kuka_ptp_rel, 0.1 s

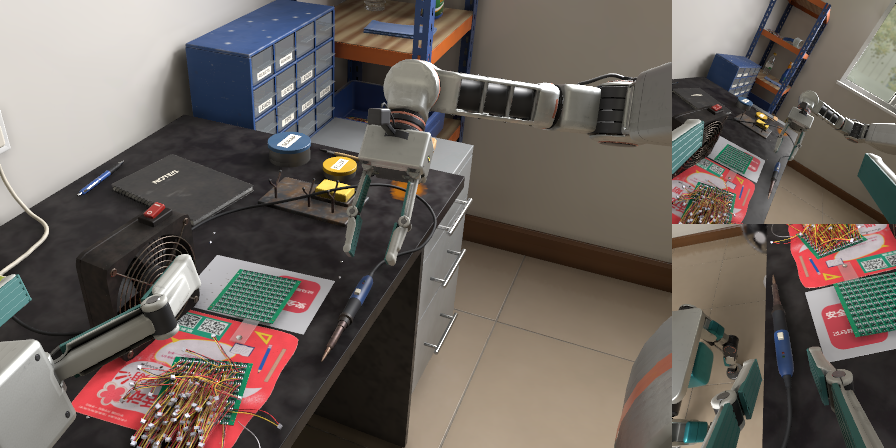R joints 49 52 -38 101 -101 93 -92, 534 -213 56, -8 76 -64, 100 10 0, 49. L joints 41 59 -13 105 -62 74 -64, 564 255 307, 20 -98 -7, -94 -21 28, 144. Torso joints 190. Camera 220 562 629, 36 -76 -54, -90 -43 1

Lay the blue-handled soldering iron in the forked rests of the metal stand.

R: PTP_REL {A1 -0.63, A2 -0.50, A3 -0.29, A4 0.01, A5 -0.43, A6 -0.98, A7 0.38}
R: GRIP(44.6)
